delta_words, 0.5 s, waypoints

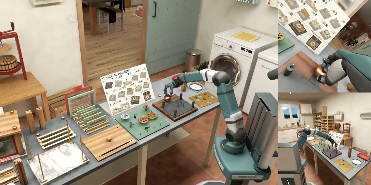R 264 1098 1729, 0 100 1, -55 -1 84, 35, tips 15 25 125, 21 70 126, 4 79 127. Base. Camera 1186, 2 53 85, 100 -3 0

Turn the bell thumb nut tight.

R right 19 down 1 away 1 cw 1 close 12t500500500i501499500m501481495 B501500503
